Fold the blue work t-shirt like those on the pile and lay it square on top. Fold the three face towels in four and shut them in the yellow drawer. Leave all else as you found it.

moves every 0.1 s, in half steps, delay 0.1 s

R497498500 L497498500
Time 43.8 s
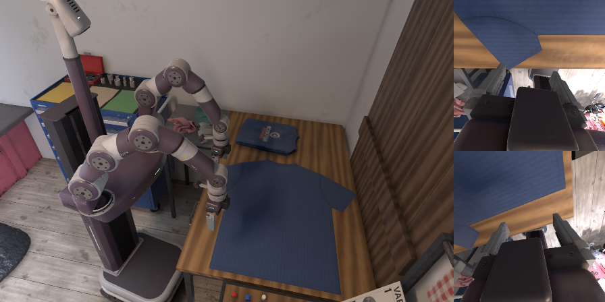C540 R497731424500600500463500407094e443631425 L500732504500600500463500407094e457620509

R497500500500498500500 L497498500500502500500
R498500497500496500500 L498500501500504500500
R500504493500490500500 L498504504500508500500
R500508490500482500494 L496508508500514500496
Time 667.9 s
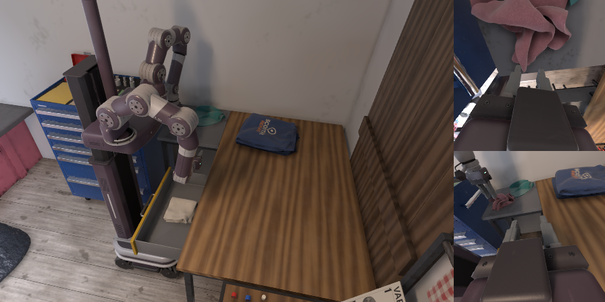C540 R470729523518525595598500481044e466647465 L432747611503600504589500455032e443626634

L481522484502470499500
L486518488503478500500
L491512491503484500500
L494506495502490499500
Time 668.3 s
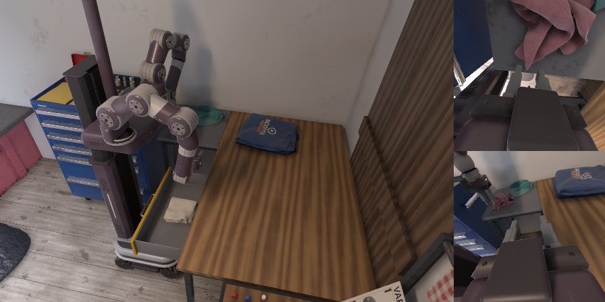C540 R470729523518525595598500481044e466647465 L428752608502600506597500477032e443635635

L496502495500496500500
hold
Le491488484
hold
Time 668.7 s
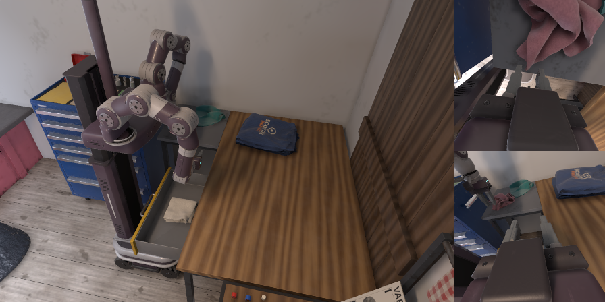C540 R470729523518525595598500481044e466647465 L428754607501600507598500481032e443637635

L497498500
hold
hold
L498500501500500497500
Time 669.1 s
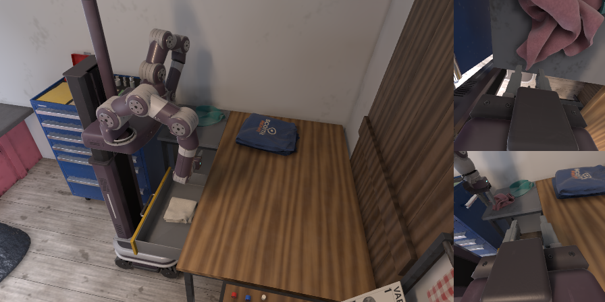C540 R470729523518525595598500481044e466647465 L428754607501600507598500481032e442636634

L497502500498500494500
L494504499496500488500
L493508500495500484500
L494514502494500478500
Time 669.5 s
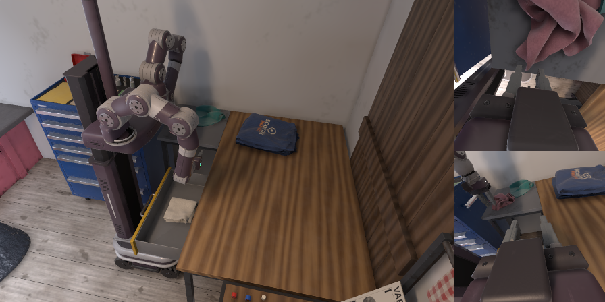C540 R470729523518525595598500482044e466647465 L427754607506600506598495481032e435637637

L496516501492500471497
L498518501494500475500
L500520500497500482500
R500500497 L503522498497500490500
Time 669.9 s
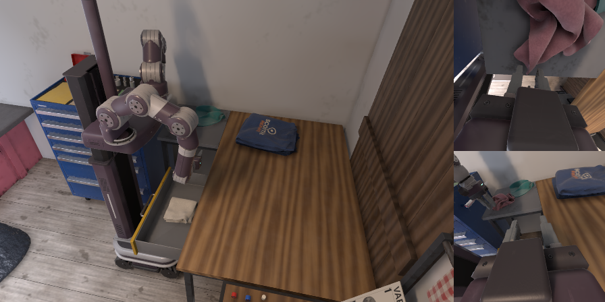C540 R470729523518525595598500482044e466647465 L426758608524597501595477482029e409643641

L506522498499500496491
L504516499500500500500
L502506499
Re502500499 L502500499e509496491
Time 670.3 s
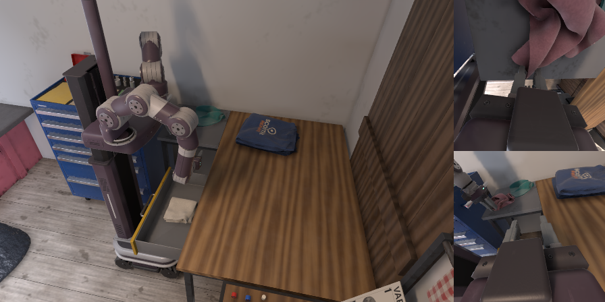C540 R470729523518525595598500481044e466647465 L427763607528596500594472482020e405648642

hold
hold
L497498500500500500494
hold
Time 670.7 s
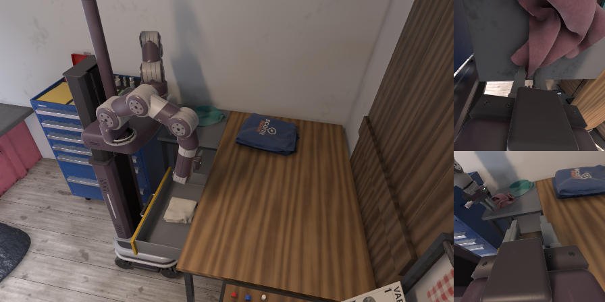C540 R470729523518525595598500481044e466647465 L428763607528596500594472482020e406648641

L500500500
hold
hold
hold
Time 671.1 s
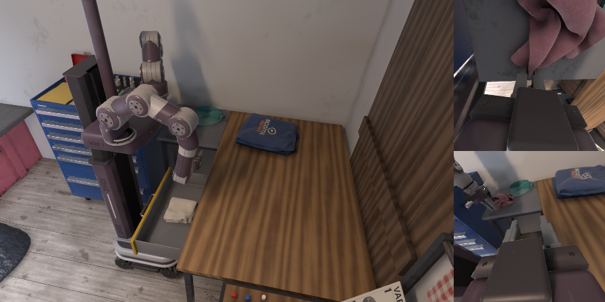C540 R470729523518525595598500481044e466647465 L428763608528596500594472482014e406648641

hold
hold
L500498497
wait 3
L499500498500500500493
L499500498500500500493
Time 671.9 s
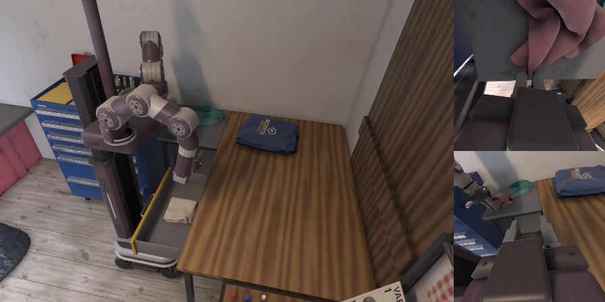C540 R470729523518525595598500481044e466647465 L428763607528596500594472482014e406648641

L499498498500500500493
L499498498500500500495
hold
hold
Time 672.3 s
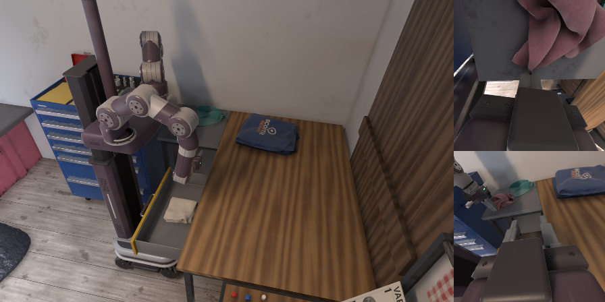C540 R470729523518525595598500481044e466647465 L428763607528596500594472482003e406648641

hold
hold
L500490503501502502500
L500478507
L502464516502506506500
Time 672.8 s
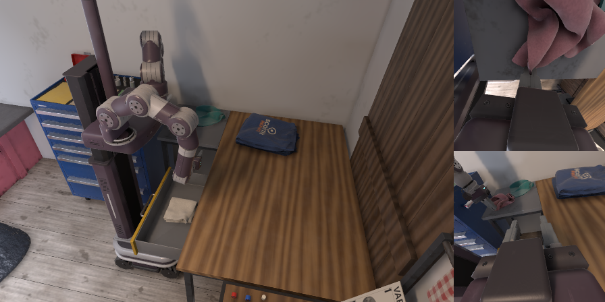C540 R470729523518525595598500481044e466647465 L428762608527596500594473481003e407647641

L504448522501510509500
L508430531501514512500
L511418542503516515500
L519416546505518516500
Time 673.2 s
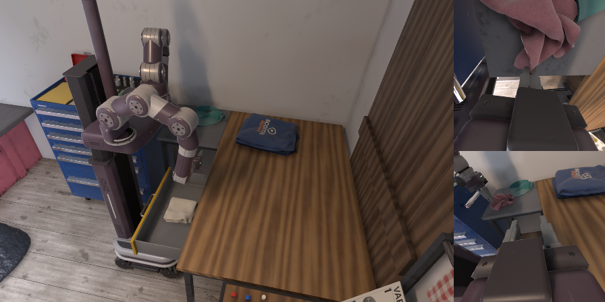C540 R470729523518525595598500481044e466647465 L429749614520598499594481473003e417631640

L527416547505520516500
L537420547505520516500
L549424544505520516500
L560426538505520514500
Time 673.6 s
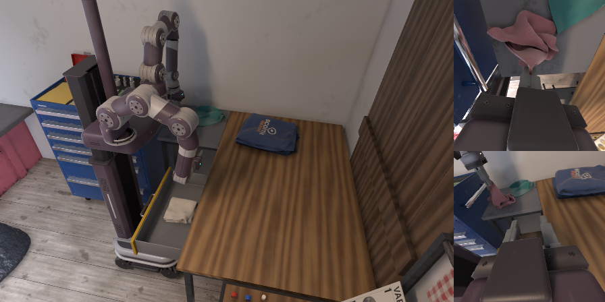C540 R470729523518524595598500481044e466647465 L436730625507600501591494459003e432606629

L567430528505520511500
L572432517506520508500
L574436503506518508500
L580438491506518505500
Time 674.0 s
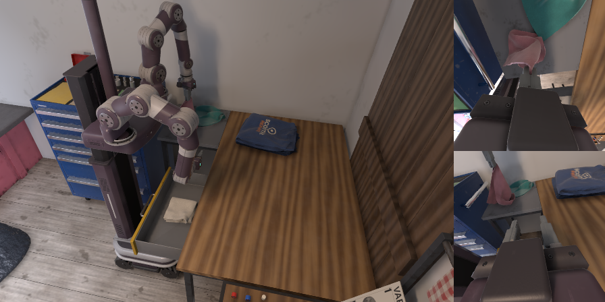C540 R470729523518525595598500481044e466647465 L452715630499600506584504447003e438593611

L581442483504518502500
L580444471503518500500
L578446458502518499500
L573448447501516494500
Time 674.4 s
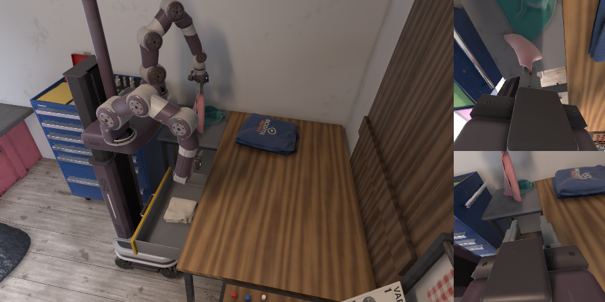C540 R470729523518525595598500481044e466647465 L470702625497599510576509436003e441587599

L567452439500516493500
L559452428497516492500
L552456418496516491500
L541458411496516491500
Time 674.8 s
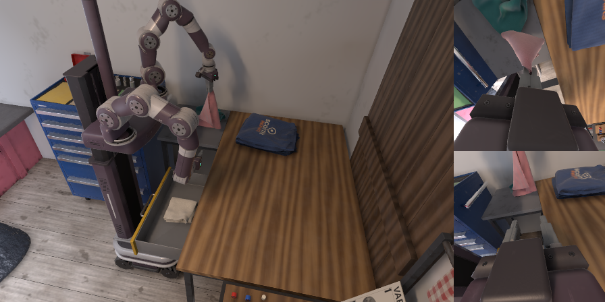C540 R470729523518525595598500481044e466647465 L484691611503599511569506428003e440583590

L531460406493516490500
L518462403492516489500
L507464401492516489500e471480477
L496464399490516490500
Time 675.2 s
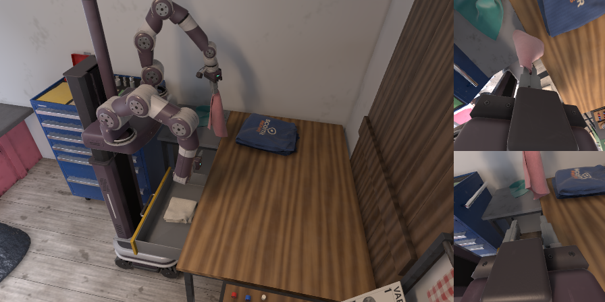C540 R470729523518525595598500482044e466647465 L490683590511599507560499420003e434579582

L487468403487518489500
L480476418489516491500
L480480435491512494500
L485486456493508498500
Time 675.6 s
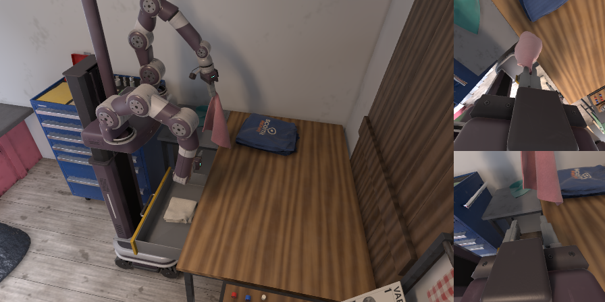C540 R470729523518524595598500482044e466647465 L488677571519598500550490414003e425576578

L490492473494504499500
L495496486496502498500
hold
hold
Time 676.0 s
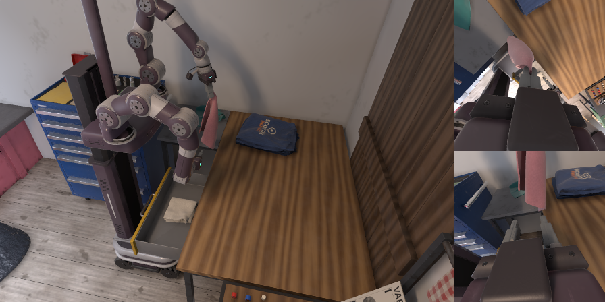C540 R470729523518524595598500481044e466647465 L487676565521598496548487413003e422575578

hold
hold
hold
L497498502
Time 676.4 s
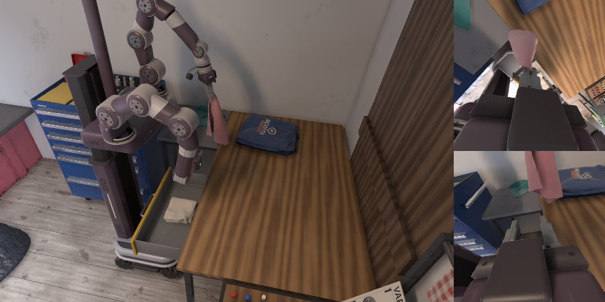C540 R470729523518524595598500481044e466647465 L487676565521598496548487413003e422575578

hold
hold
hold
hold
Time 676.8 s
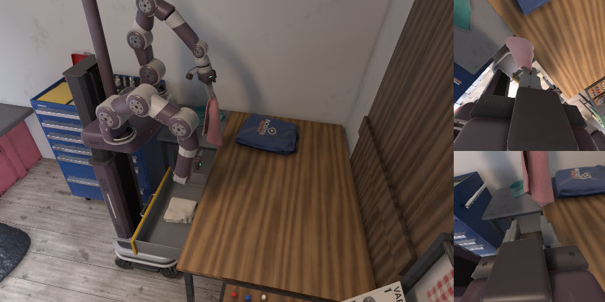C540 R470729523518524595598500481044e466647465 L487676566521598496548487413003e422575578

hold
hold
hold
hold
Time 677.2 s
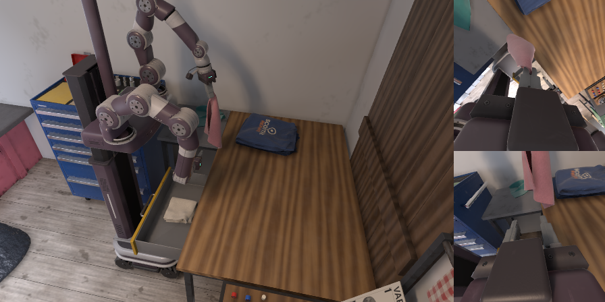C540 R470729523518524595598500481044e466647465 L487676566521598496548487413003e422575578

hold
hold
hold
hold
